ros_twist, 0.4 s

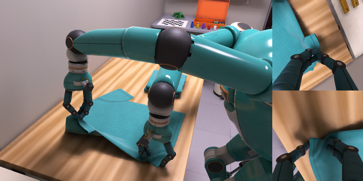R 407 281 18, 1 0 -100, 90 -43 1, 44, tips 0 -30 145, 12 31 147, -12 31 146. L 672 235 124, 5 18 -98, 71 68 16, 0, tips 0 6 146, 12 -5 147, -12 -6 147. Base. Camera 403 811 572, 12 -86 -50, -99 -15 2

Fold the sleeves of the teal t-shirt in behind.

right_twist: {linear: {x: -0.002, y: -0.003, z: 0.027}, angular: {x: -0.01, y: 0.01, z: 0.18}}
right_gripper: {position: 0.043}
right_thumb: {thumb_x: 0.000, thumb_y: 0.000, thumb_z: 0.000}
right_index: {index_x: 0.000, index_y: 0.000, index_z: 0.000}
right_middle: {middle_x: 0.000, middle_y: 0.000, middle_z: 0.000}
left_twist: {linear: {x: 0.000, y: 0.000, z: 0.000}, angular: {x: 0.00, y: 0.00, z: 0.00}}
left_gripper: {position: 0.000}
left_thumb: {thumb_x: 0.000, thumb_y: 0.000, thumb_z: 0.000}
left_index: {index_x: 0.000, index_y: 0.000, index_z: 0.000}
left_middle: {middle_x: 0.000, middle_y: 0.000, middle_z: 0.000}
cmd_vel: {linear: {x: 0.000, y: 0.000}, angular: {z: 0.000}}
